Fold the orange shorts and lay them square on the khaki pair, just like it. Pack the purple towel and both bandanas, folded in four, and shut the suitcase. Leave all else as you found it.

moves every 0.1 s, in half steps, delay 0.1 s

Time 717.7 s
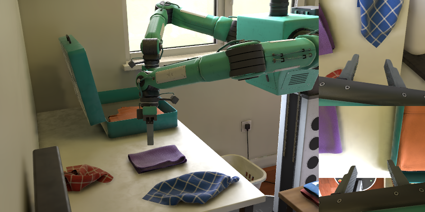C519 R488621633500600501451500587064e507537719 L486634533498595469505469405054e558555497

R505532413500508500500e464508406 L530458456519482502500
R505532413500508500497 L531458454519480502497
R504530415499508502500 L532456457521482502500e549490456
R503532416499508502500 L532456457522482501500e553488458
R503532416497508501500 L531456459522482501500
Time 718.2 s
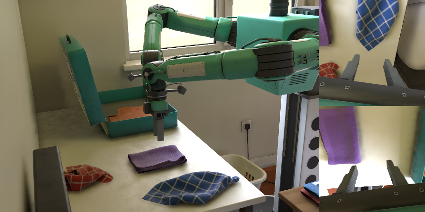C519 R488630610500600501457499590061e498540695 L493624521500599487522487403051e573552482

R503534418498508499500 L528460460519482502500
R503542427500506500500 L517474475511488500500
R505554439500504500500
R504562445497504501500 L501498503
R503564447497506501500
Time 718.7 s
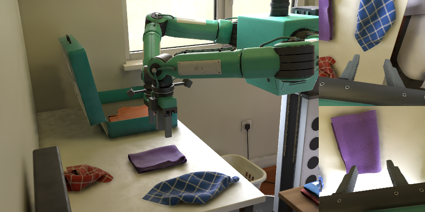C519 R489643588501600501463499593061e495548674 L499616513500600500533500406051e583551475

R504562445e502546429
R505556448500504500500e506540431
R506534466e505530459
Re502514486
hold
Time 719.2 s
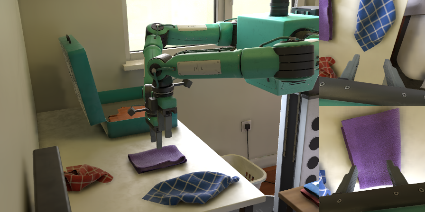C519 R490656576501600501467500594061e496558658 L499616513501600500533500406051e583551475

R500496504
hold
hold
R500500504 L501498503
hold
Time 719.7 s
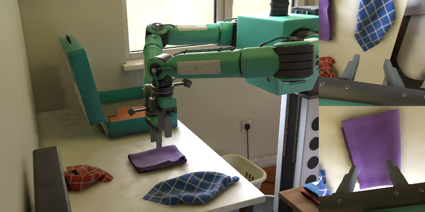C519 R490656576501600500467500594061e496558658 L498616513501600500533500406051e583551475

hold
R501498503
hold
L501498503
R500506504499500502504
R501522507
R504536511499500502505
